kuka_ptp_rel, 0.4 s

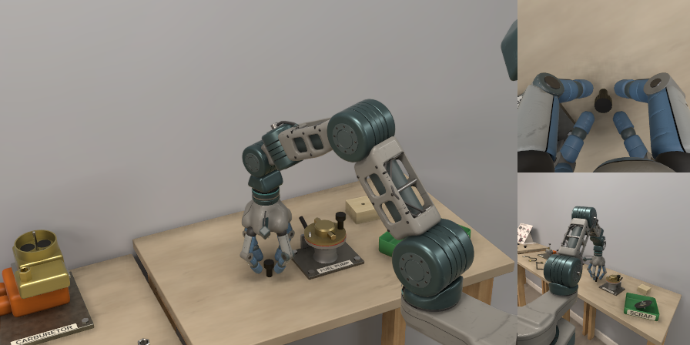R joints 3 -2 32 94 0 54 3, 659 -11 42, 0 0 -100, 100 -6 0, 44, tips 0 -32 158, 32 0 157, 0 32 158, -32 0 158. Torso joints 590. Base. Camera -461 1125 1142, 62 -62 -48, -72 -69 -4

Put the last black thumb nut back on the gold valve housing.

PTP_REL {A1 0.06, A2 0.03, A3 0.44, A4 -0.02, A5 -0.01, A6 -0.41, A7 -0.08}
GRIP(37.5)
SET_thumb({thumb_x 0.0, thumb_y 5.1, thumb_z -0.1})
SET_index({index_x -4.9, index_y 0.0, index_z -0.1})
SET_middle({middle_x 0.0, middle_y -5.9, middle_z 0.0})
SET_ring({ring_x 4.9, ring_y 0.0, ring_z -0.1})
